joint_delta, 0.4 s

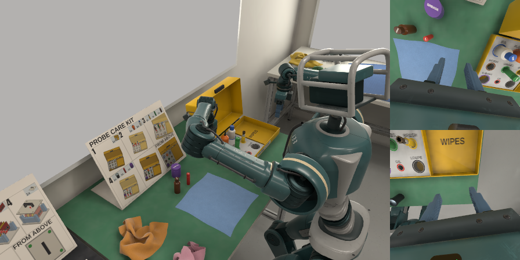R joints 124 84 -108 123 -80 101 -152, 336 -366 983, 2 -1 -100, 20 -98 1, 61. L joints 110 19 -107 88 -71 80 -116, 483 53 954, 1 0 -100, 0 -100 0, 43. Torso joints 331. Base. Camera -109 931 1753, 49 -67 -56, -81 -59 0

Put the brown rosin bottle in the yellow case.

R501500501500501501500500 L514603476528491505423504
